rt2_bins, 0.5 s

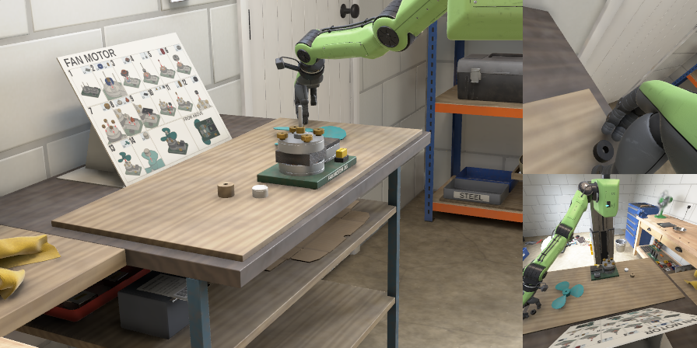R 552 -615 29, 0 0 -100, 36 -93 0, 38, tips 15 20 124, 23 73 125, 7 73 125, -10 40 66. Base. Camera 5 1350 491, 31 -91 -29, -95 -31 -4

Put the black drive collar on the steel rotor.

0 128 128 127 128 128 128 178 128 131 128 128 125 128 128 124 128 128 128 128 128 128 128
